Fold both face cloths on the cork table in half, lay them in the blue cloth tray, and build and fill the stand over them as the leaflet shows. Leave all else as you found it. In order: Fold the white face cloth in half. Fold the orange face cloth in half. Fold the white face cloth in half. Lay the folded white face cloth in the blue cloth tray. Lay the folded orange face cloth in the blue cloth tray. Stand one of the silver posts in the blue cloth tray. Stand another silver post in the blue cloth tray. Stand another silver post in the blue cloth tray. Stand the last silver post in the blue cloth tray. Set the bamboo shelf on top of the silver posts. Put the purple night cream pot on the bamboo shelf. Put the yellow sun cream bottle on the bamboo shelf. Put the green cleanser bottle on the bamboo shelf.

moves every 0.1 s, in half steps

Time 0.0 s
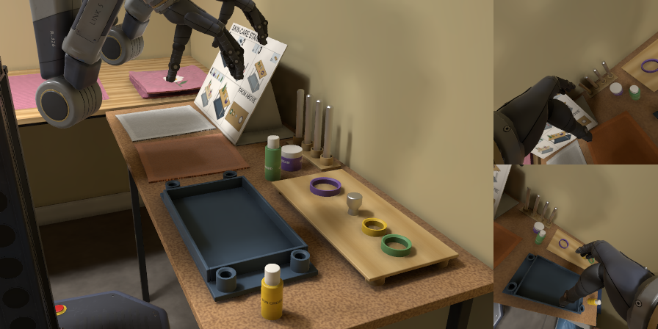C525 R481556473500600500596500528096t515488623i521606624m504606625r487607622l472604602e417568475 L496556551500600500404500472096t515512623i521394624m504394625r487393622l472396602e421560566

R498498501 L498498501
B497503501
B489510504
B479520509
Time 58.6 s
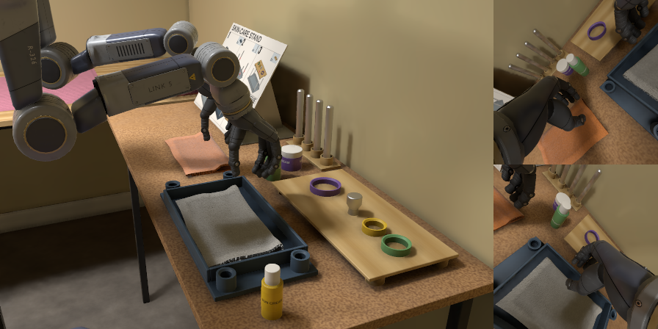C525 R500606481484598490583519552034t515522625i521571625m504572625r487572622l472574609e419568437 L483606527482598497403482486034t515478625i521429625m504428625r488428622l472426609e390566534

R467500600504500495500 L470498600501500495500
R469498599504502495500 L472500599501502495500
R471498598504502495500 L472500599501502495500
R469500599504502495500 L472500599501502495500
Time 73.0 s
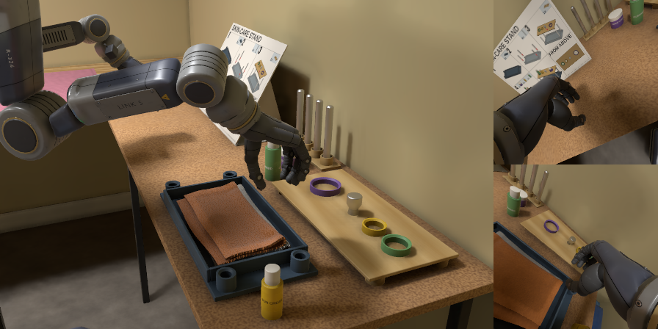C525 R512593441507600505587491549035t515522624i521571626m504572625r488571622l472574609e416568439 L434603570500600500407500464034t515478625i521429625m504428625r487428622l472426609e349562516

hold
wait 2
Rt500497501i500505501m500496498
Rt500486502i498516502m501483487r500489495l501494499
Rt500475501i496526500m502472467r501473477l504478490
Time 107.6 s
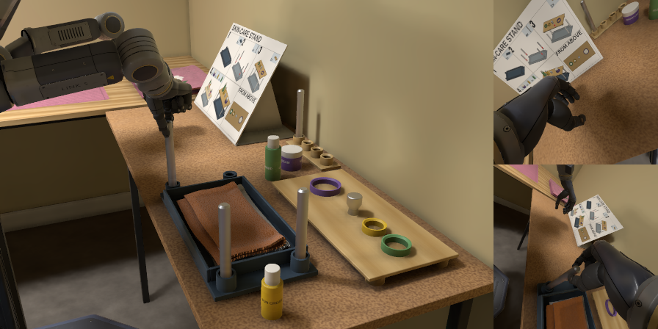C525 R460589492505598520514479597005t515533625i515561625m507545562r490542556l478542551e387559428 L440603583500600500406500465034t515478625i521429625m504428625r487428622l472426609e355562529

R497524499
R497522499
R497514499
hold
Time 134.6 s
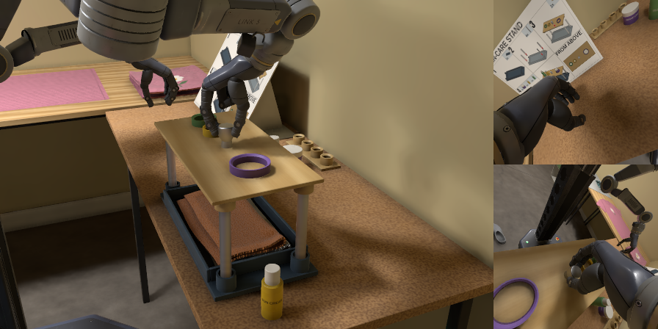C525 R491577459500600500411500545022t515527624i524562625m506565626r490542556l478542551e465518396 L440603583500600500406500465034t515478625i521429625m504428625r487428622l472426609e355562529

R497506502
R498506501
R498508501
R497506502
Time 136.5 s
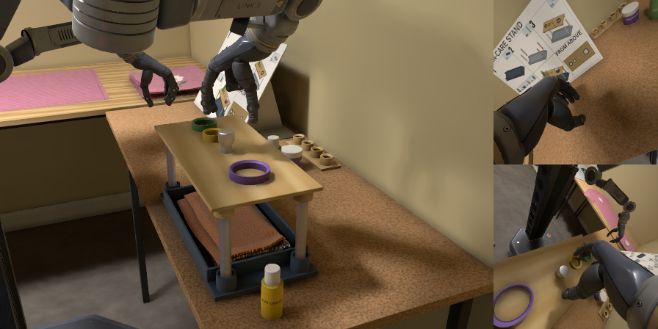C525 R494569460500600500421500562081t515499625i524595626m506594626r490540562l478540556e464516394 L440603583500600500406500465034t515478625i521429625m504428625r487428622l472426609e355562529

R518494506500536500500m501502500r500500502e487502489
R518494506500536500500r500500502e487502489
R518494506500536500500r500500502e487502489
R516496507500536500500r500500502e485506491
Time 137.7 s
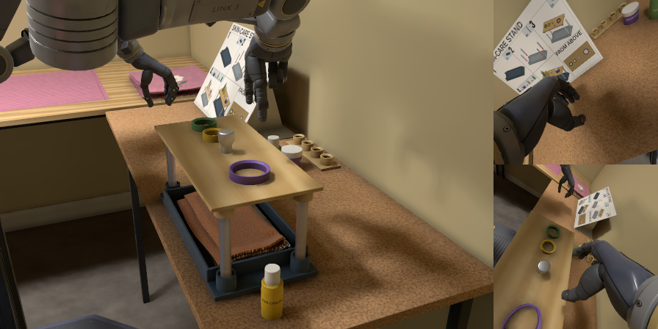C525 R506568463500600500491500600082t515498624i524595626m507595626r490540566l479539559e454519387 L440603583500600500406500465034t515478625i521429625m504428625r487428622l472426609e355562529

R509498504499534498500
R511498503500534500500e485496491
R511498503502534499500e488494491
R511498503500534500500
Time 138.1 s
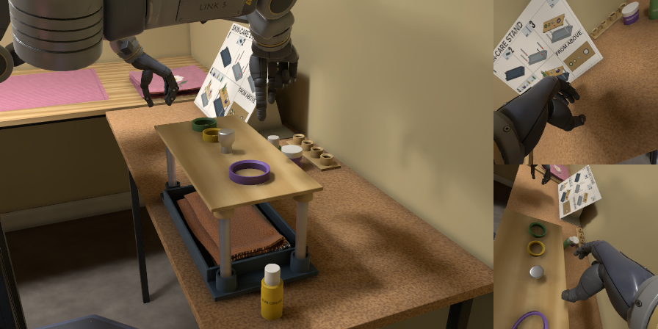C525 R509568463500600500517500599082t515498624i524595626m507595626r490540566l479539559e451518385 L440603583500600500406500465034t515478625i521429625m504428625r487428622l472426609e355562529

R508500502500530500500
R507498503500524500500
R505498501500518500500
R501498502499510498500
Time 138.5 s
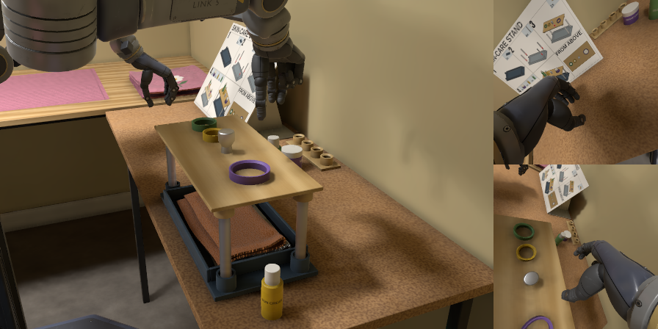C525 R511567463500600500533500594082t515498624i524595626m507595626r490540566l479539559e449518384 L440603583500600500406500465034t515478625i521429625m504428625r487428622l472426609e355562529

hold
hold
hold
R498498501
R503498505
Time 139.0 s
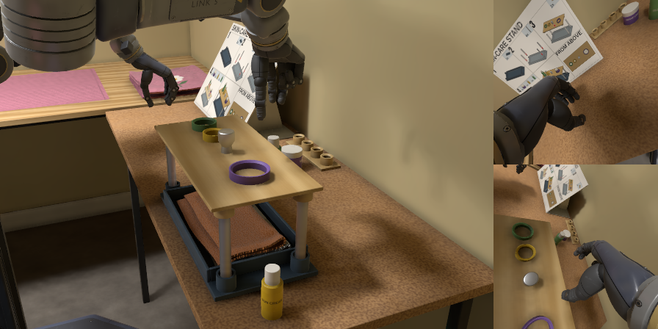C525 R511567463500600500534500594082t515498624i524595626m507595626r490540566l479539559e449518384 L440603583500600500406500465034t515478625i521429625m504428625r487428622l472426609e355562529

R512494512501502497500
R522490517499504494500e518510515
R530486526498504492500e528516523
R538482535499506491500e535520530
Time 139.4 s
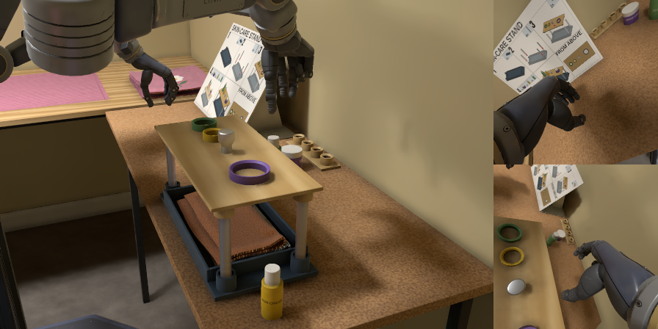C525 R517565468504600499536499593082t515498624i524595626m507595626r490540566l479539559e453520387 L440603583500600500406500465034t515478625i521429625m504428625r487428622l472426609e355562529

R546478545498508489500e542522538
R550474551500510488500e544524546
R553472559502512487500e547526553
R552470566502516487500e546532563
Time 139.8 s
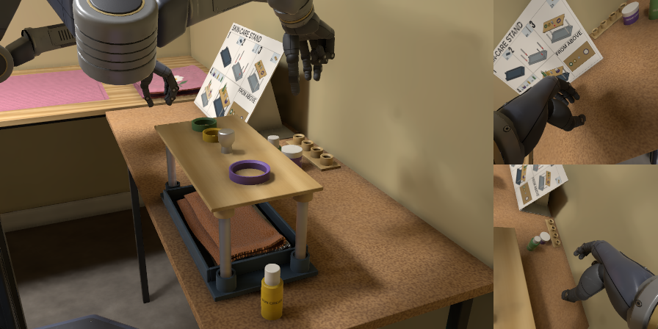C525 R529560480512599499544496590082t515498624i524595626m507595626r490540566l479539559e463525397 L440603583500600500406500465034t515478625i521429625m504428625r487428622l472426609e355562529

R551468572504520488500e545534571
R549470576508524490500e541536578
R546474580510526494500e536538586
R540478581511528495500e529536593
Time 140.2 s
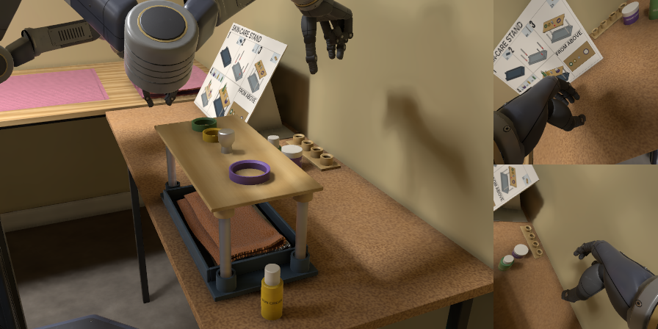C525 R540554496517599502559488580082t515498624i524595626m507595626r490540566l479539559e472532414 L440603583500600500406500465034t515478625i521429625m504428625r487428622l472426609e355562529

R530486580511530498500e519538596
R522496578513532502500e510538597
R513508574512534504500e500536596
R505518570511534507500e492534594
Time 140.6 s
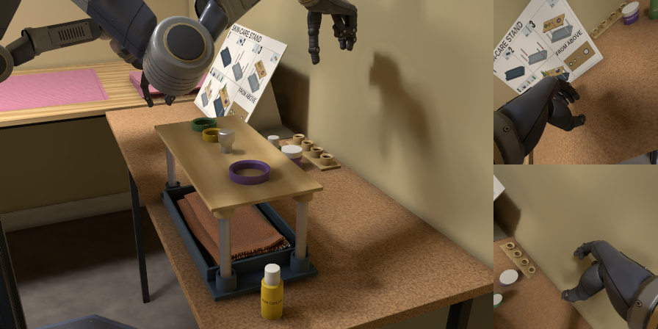C525 R545554513515599506577484562082t515498624i524595626m507595626r490540566l479539559e474540434 L440603583500600500406500465034t515478625i521429625m504428625r487428622l472426609e355562529

R497528565510534508500e484534592
R489538558506534510500e476532587
R480546552505532511500e469528580
R475554543502530511500e466526570
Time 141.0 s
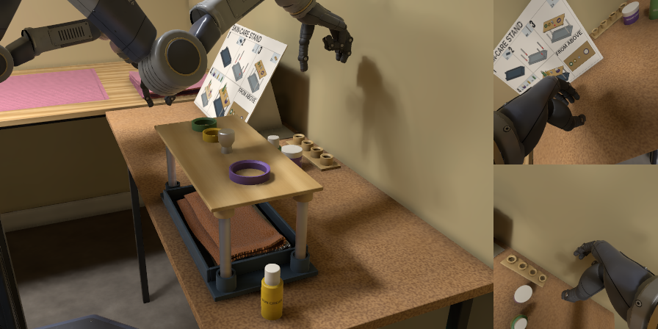C525 R542564526508599508591489541082t515498624i524595626m507595626r490540566l479539559e469547453 L440603583500600500406500465034t515478625i521429625m504428625r487428622l472426609e355562529

R470556535499528510500e462524561
R466556528496526509500e462520553
R465554524495524508500e463518546
R465552516494520506500e465516538
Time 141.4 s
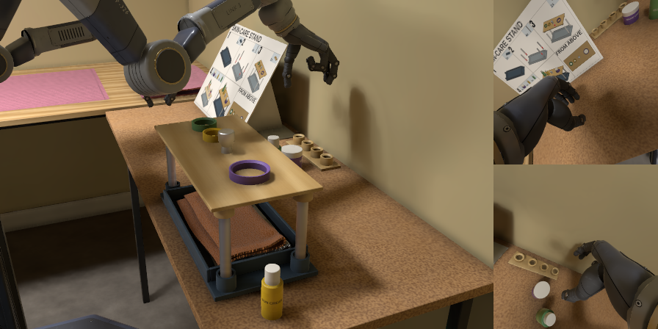C525 R535576532502600505597497523082t515498624i524595626m507595626r490540566l479539559e461552465 L440603583500600500406500465034t515478625i521429625m504428625r487428622l472426609e355562529

R467546511493518504500e468512529
R470538509495514503500e471510522
R475530506497510502500e478508518
R480524503497508502500e484506512
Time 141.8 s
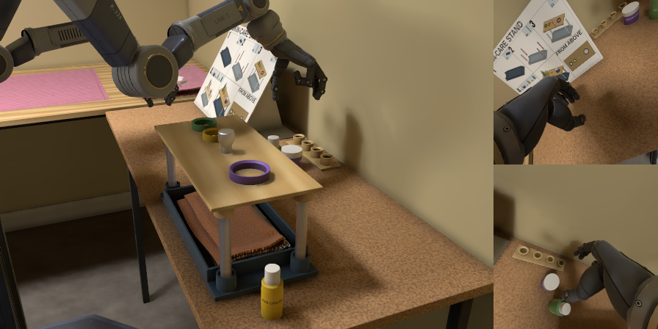C525 R529584533500600501599500513082t515498624i524595626m507595626r490540566l479539559e455554470 L440603583500600500406500465034t515478625i521429625m504428625r487428622l472426609e355562529

R488514500e491502508
R495504499498502501500
hold
R499498498
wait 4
R498498497
hold
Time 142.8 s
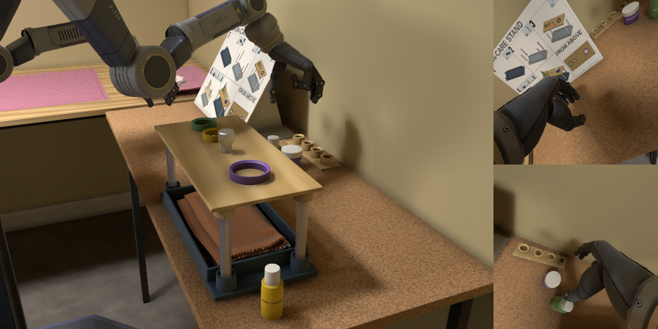C525 R528586533500600500599500512082t515498624i524595626m507595626r490540566l479539559e453555471 L440603583500600500406500465034t515478625i521429625m504428625r487428622l472426609e355562529

hold
R499502498
R499520498
R499542498
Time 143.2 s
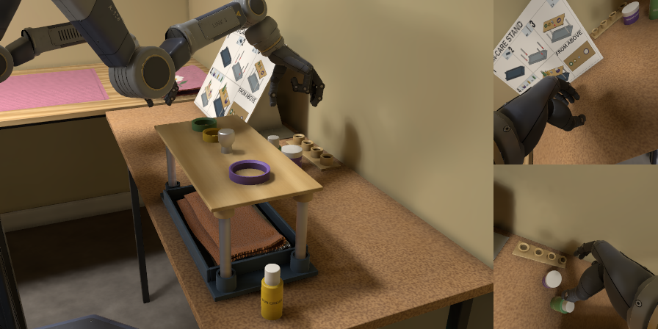C525 R528587533500600500599500511082t515498624i524595626m507595626r490540566l479539559e453555471 L440603583500600500406500465034t515478625i521429625m504428625r487428622l472426609e355562529

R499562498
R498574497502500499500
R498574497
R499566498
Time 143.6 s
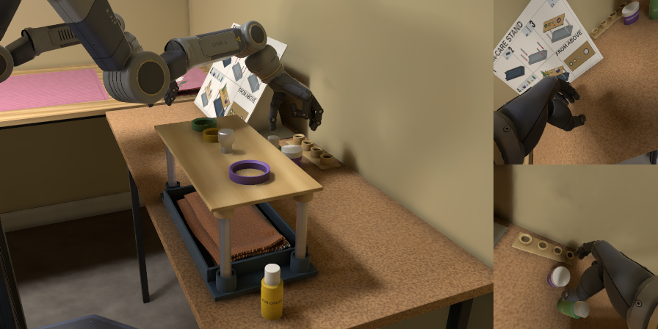C525 R528604533500600500599500512082t515498624i524596626m507595626r490540566l479539559e451557469 L440603583500600500406500465034t515478625i521429625m504428625r487428622l472426609e355562529

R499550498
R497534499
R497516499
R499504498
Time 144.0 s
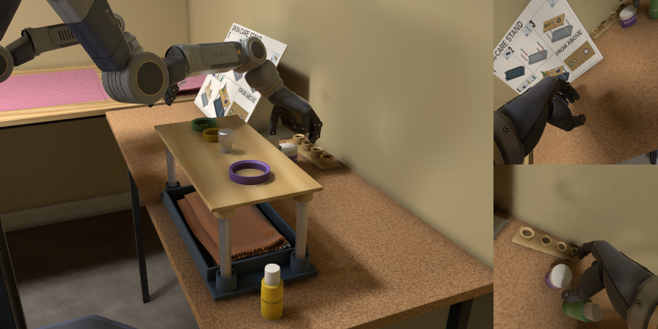C525 R528611533500600500599500512082t515498624i524595626m507595626r490540566l479539559e450557469 L440603583500600500406500465034t515478625i521429625m504428625r487428622l472426609e355562529

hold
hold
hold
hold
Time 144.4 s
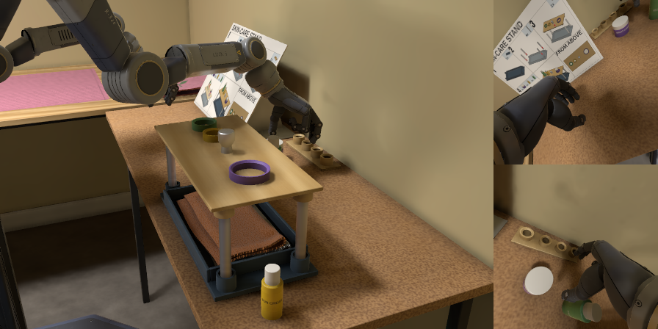C525 R528611533500600500599500511082t515498624i524596626m507595626r490540566l479539559e450557469 L440603583500600500406500465034t515478625i521429625m504428625r487428622l472426609e355562529

hold
hold
R488488507501494495500
R478478518503488489500
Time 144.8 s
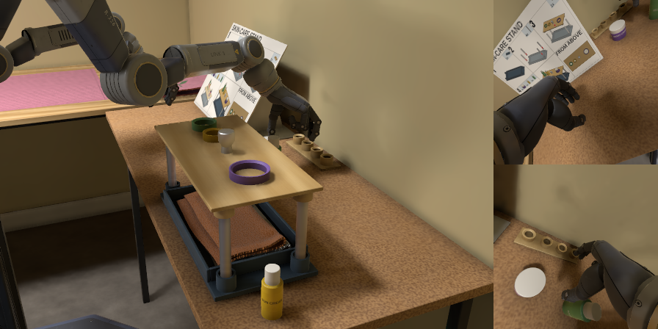C525 R528610534501600501599499513082t515498624i524596626m507595626r490540566l479539559e449557469 L440603583500600499406500465034t515478625i521429625m504428625r487428622l472426609e355562529

R469478526504482484500
R464486529505478481500
R464502529503476482500
R467514527502478485500
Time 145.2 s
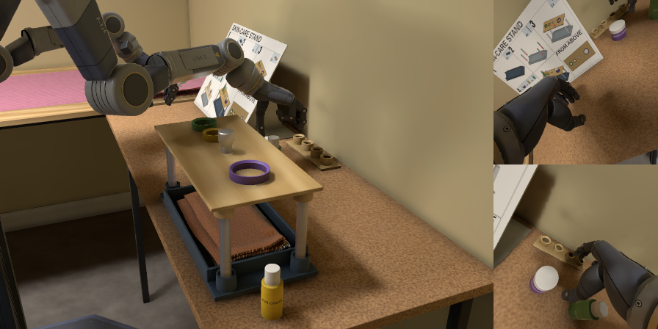C525 R520608541515599505594484530082t515498624i524596626m507595626r490540566l479539559e444561465 L440603583500600500406500465034t515478625i521429625m504428625r487428622l472426609e355562529

R475518520504484488500
R483516515505490492500
R490510506502496496500
hold
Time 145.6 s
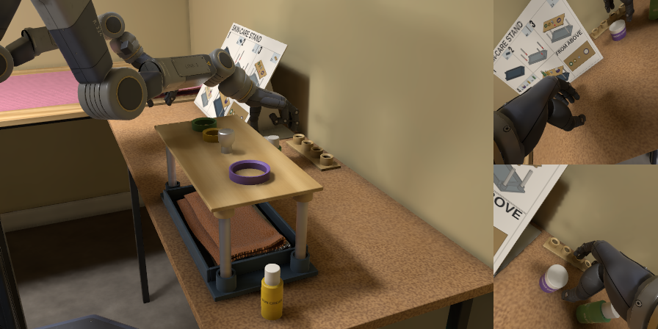C525 R517611544520598508591479536082t515498624i524596626m507595626r490540566l479539559e441562463 L440603583500600499406500465034t515478625i521429625m504428625r487428622l472426609e355562529

R497498499500500500500
R499498498
R497496499
R488486507
R476478519
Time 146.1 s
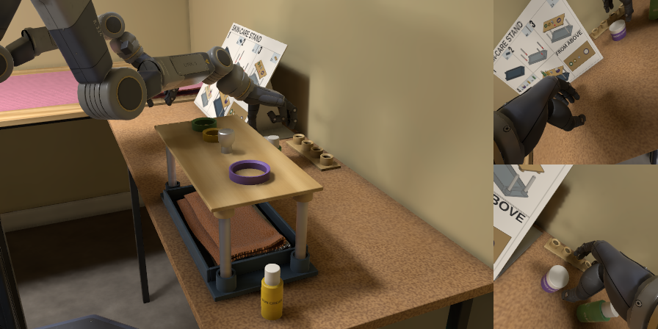C525 R516609545520598508591479536082t515498624i524596626m507595626r490540566l479539559e441562464 L440603583500600500406500465034t515478625i521429625m504428625r487428622l472426609e355562529

R476494519
R482516513
R493516507
R498504501
